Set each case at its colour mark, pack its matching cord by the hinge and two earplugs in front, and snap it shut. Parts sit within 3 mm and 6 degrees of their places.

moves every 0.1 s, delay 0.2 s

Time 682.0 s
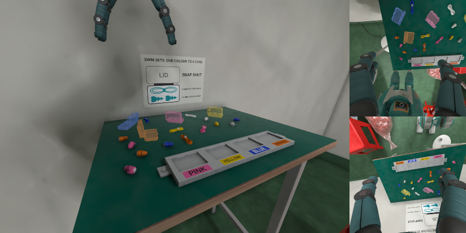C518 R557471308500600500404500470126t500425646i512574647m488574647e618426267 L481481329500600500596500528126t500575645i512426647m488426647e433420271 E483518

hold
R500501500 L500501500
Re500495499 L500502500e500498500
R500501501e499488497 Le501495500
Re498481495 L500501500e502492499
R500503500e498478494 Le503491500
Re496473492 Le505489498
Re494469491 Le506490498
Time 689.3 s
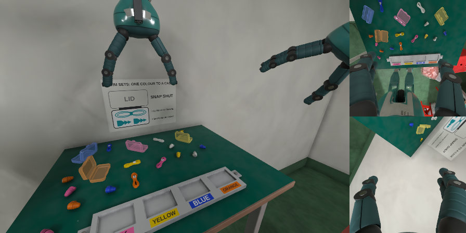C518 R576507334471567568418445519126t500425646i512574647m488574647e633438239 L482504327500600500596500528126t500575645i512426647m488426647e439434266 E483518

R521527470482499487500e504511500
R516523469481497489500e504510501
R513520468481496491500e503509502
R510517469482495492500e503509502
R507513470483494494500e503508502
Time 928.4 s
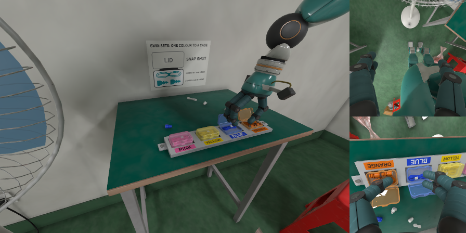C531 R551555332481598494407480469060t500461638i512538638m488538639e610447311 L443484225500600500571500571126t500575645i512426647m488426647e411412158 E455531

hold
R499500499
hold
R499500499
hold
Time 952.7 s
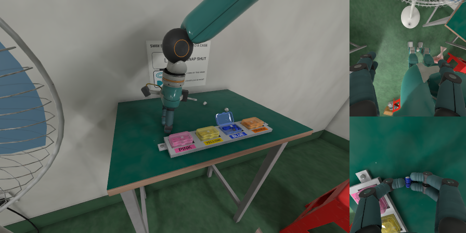C531 R493562335486599502496497600009t500486630i512512631m488512631e561460338 L443484225500600500571500571126t500575645i512426647m488426647e411412158 E455531

Rt500499499i500495499m500500499
Rt500501498i500499499m500498498
Rt500502498m500497498
R500499500
R500497500
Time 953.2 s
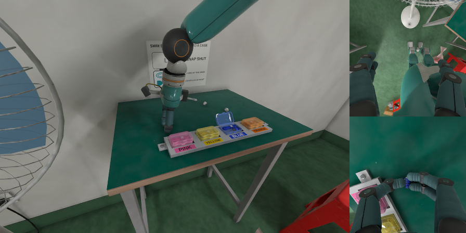C531 R493562335486599502496497600004t500487629i512507630m488510631e561460338 L443484225500600500571500571126t500575645i512426647m488426647e411412158 E455531

R500494500
R500492500
R500494500
R500497500
hold
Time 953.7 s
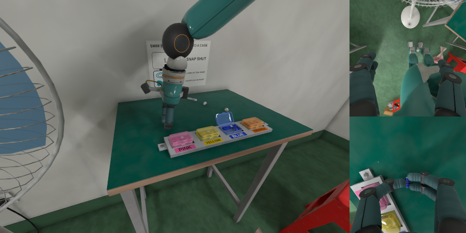C531 R493559335486599502495497600004t500488629i512508630m488510631e562458337 L443484225500600500571500571126t500575645i512426647m488426647e411412158 E455531

hold
hold
R500495500
R502489500
R509483499500498499500
R520480497500495498500
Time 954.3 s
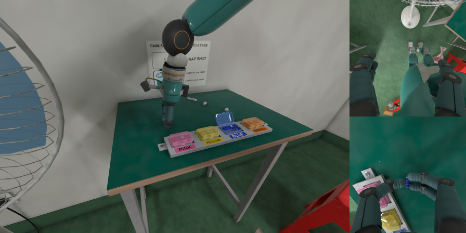C531 R493557335486599502495497600004t500488629i512508630m488510631e562458337 L443484225500600500571500571126t500575645i512426647m488426647e411412158 E455531

R537478494501491498500
R551479491501487497500
R559481489501485497500
R561485489502485497500
R562491489502485496500
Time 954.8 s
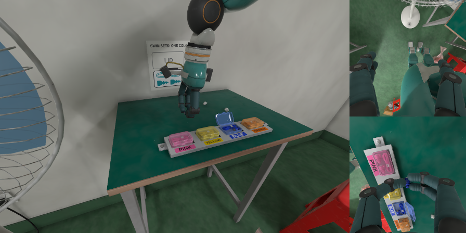C531 R508547332489599502483496598004t500488629i512508630m488510631e578451333 L443484225500600500571500571126t500575645i512426647m488426647e411412158 E455531

R559499489502486496500
R540512492501490497500
R520522496500495499500
R506517499500498499500
R501506500
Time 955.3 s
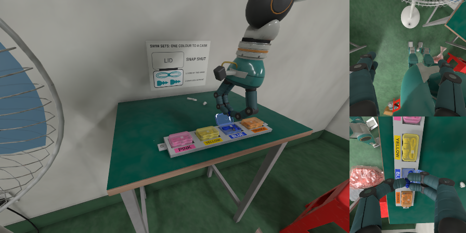C531 R538547326493600503458494590004t500488629i512508630m488510631e604447317 L443484225500600500571500571126t500575645i512426647m488426647e411412159 E455531

R500500500500500500500
R500500500
hold
hold
hold
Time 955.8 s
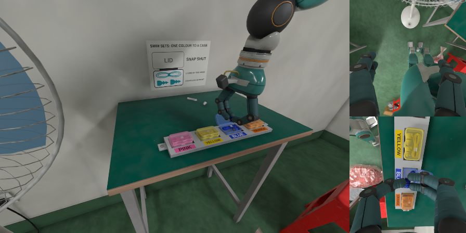C531 R539550326493600503457494590004t500488629i512508630m488510631e603448318 L443484225500600500571500571126t500575645i512426647m488426647e411412158 E455531

R500509500t500501500m500497498
R500518499501500501500
R500520499
R500516500
R500511500m500498499
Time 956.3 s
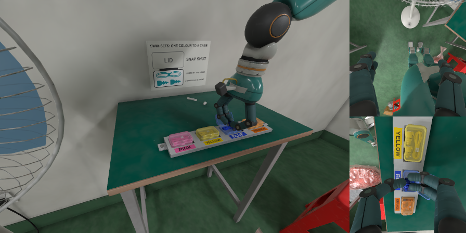C531 R539555326493600504457493590004t500488630i512508630m488510631e601449320 L443484225500600500571500571126t500575645i512426647m488426647e411412158 E455531

R500508500
Ri500501501
R500501500
hold
Ri500500499
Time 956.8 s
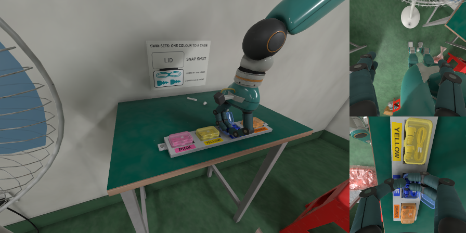C531 R539559326493600504457493590004t500488630i512508631m488510631e599451323 L443484225500600500571500571126t500575645i512426647m488426647e411412158 E455531

hold
hold
hold
hold
R501500499
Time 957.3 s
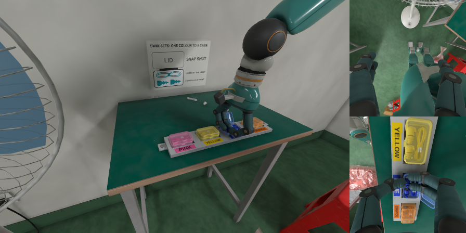C531 R539559326493600504457493590004t500488630i512508630m488510631e599451322 L443484225500600500571500571126t500575645i512426647m488426647e411412158 E455531

hold
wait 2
Rt500501500m500499500
Rt500499500m500499500
R500500499t500498500i500502500m500502500
Rt500497500i500503500m500503500
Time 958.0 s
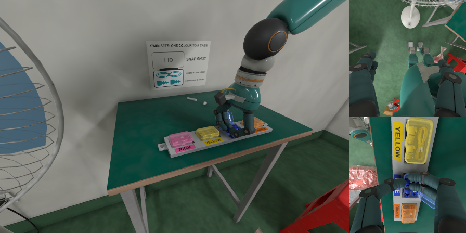C531 R540559326493600504457493590004t500488630i512508630m488510631e599451322 L443484225500600500571500571126t500575645i512426647m488426647e411412158 E455531

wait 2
Ri500502500
Rt500501500
R500499500
R500498500
R500497500
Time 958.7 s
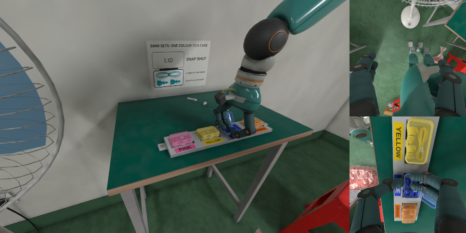C531 R540559326493600504457493590010t500485630i512512630m488513631e599451322 L443484225500600500571500571126t500575645i512426647m488426647e411412158 E455531

R500497500
R500494500
R500489500
R503486501500496499500
R507487503499489498500
